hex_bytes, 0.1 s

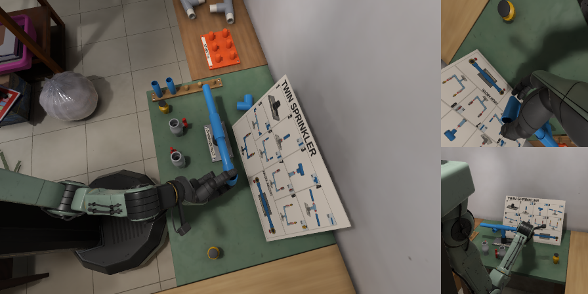R 10 684 156, 87 9 48, -7 100 -5, 75, tips 19 9 149, 30 103 150, 8 103 150, -13 48 79. Base. Camera 821, -2 94 35, 100 2 0

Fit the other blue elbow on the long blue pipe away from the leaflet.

7FF7FB7B28008008005298008008008018178008018167F7800800800800800800
